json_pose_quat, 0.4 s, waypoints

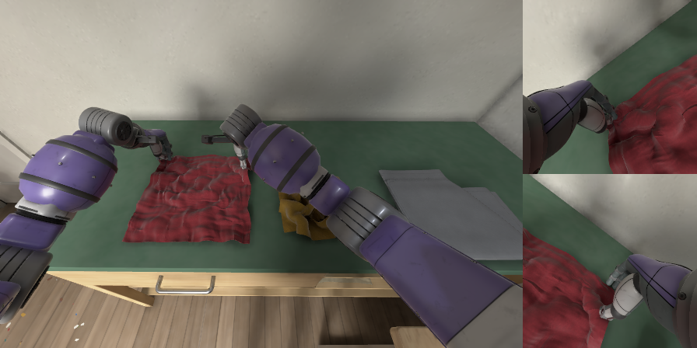R 609 54 168, -1 0 -100, 100 -1 -1, 46, tips 15 16 125, 21 77 126, 4 77 125, -13 78 122. L 612 306 167, 0 0 -100, -100 1 0, 0, tips 15 -53 119, 24 -53 124, 5 -58 125, -13 -53 122. Base. Head 0 49. Camera 164 0 605, 66 0 -75, 0 -100 0
{"right": {"position": [0.609, 0.054, 0.168], "rotation": [0.002, -0.711, -0.704, 0.005], "gripper": 0.046, "thumb": [0.015, 0.016, 0.125], "index": [0.021, 0.077, 0.126], "middle": [0.004, 0.077, 0.125], "ring": [-0.013, 0.078, 0.122]}, "left": {"position": [0.612, 0.306, 0.167], "rotation": [0.001, 0.704, -0.710, -0.001], "gripper": 0.000, "thumb": [0.015, -0.053, 0.119], "index": [0.024, -0.053, 0.124], "middle": [0.005, -0.058, 0.125], "ring": [-0.013, -0.053, 0.122]}, "base": [0.000, 0.000, 0.000], "head": [0.001, 0.851]}

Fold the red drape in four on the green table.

{"right": {"position": [0.608, 0.054, 0.160], "gripper": 0.054, "thumb": [0.015, 0.012, 0.124], "index": [0.021, 0.081, 0.126], "middle": [0.004, 0.081, 0.125], "ring": [-0.013, 0.082, 0.122]}, "left": {"thumb": [0.019, -0.067, 0.111], "index": [0.020, -0.040, 0.118], "middle": [0.005, -0.049, 0.121]}}
